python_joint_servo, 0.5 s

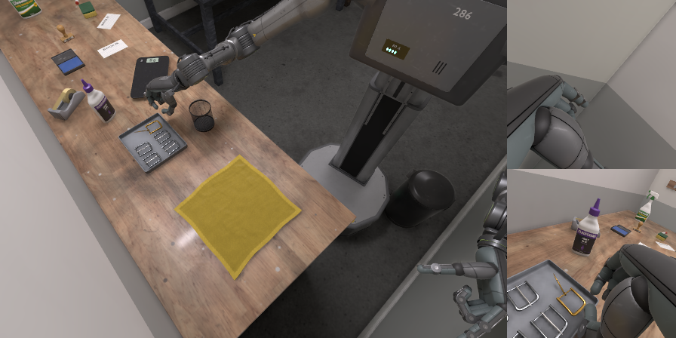R joints 14 46 105 3 -98 87, 604 -636 98, 29 -9 -95, 16 -98 14, 7, tips 21 38 128, 21 73 130, 7 52 89, -12 48 79, -25 47 71. L joints 4 28 129 6 -51 100, 638 334 220, 77 -58 -27, -62 -78 -8, 83, tips 18 13 147, 18 -124 148, 7 -52 88, -12 -48 79, -26 -46 71. Torso joints 846. Camera 896 51 846, -37 -31 -88, -62 78 -2
right.servo_j([0.247, 0.800, 1.825, 0.051, -1.707, 1.527])
right.gripper.move(0.007)
right.move_thumb(0.021, 0.038, 0.128)
right.move_index(0.021, 0.073, 0.130)
right.move_middle(0.007, 0.052, 0.089)
right.move_ring(-0.012, 0.048, 0.079)
right.move_little(-0.025, 0.047, 0.071)
left.servo_j([0.065, 0.481, 2.244, 0.103, -0.892, 1.751])
left.gripper.move(0.083)
left.move_thumb(0.018, 0.013, 0.147)
left.move_index(0.018, -0.124, 0.148)
left.move_middle(0.007, -0.052, 0.088)
left.move_ring(-0.012, -0.048, 0.079)
left.move_little(-0.026, -0.046, 0.071)
torso.move(0.846)

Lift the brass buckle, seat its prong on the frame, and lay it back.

right.servo_j([0.258, 0.734, 1.678, -0.043, -1.715, 1.676])
right.move_index(0.020, 0.073, 0.130)
right.move_ring(-0.012, 0.048, 0.078)
right.move_little(-0.025, 0.047, 0.072)
left.move_index(0.019, -0.124, 0.147)
left.move_middle(0.007, -0.052, 0.089)
left.move_ring(-0.011, -0.048, 0.079)
left.move_little(-0.025, -0.046, 0.071)
